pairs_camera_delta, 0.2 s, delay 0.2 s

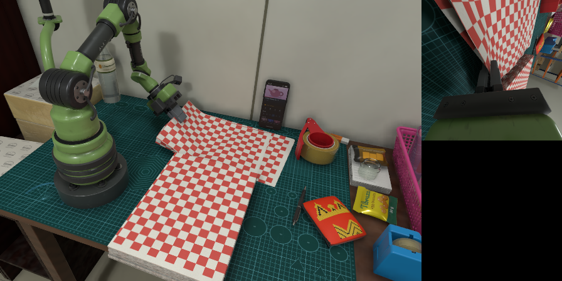R -97 -71 918, 65 73 23, 67 -40 -62, 2. Camera 564, 3 -80 -61

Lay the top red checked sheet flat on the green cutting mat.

position x=-4 y=+5 z=+5 rotation rx=-0.4 ry=+1.1 rz=-1.6 grip=-1
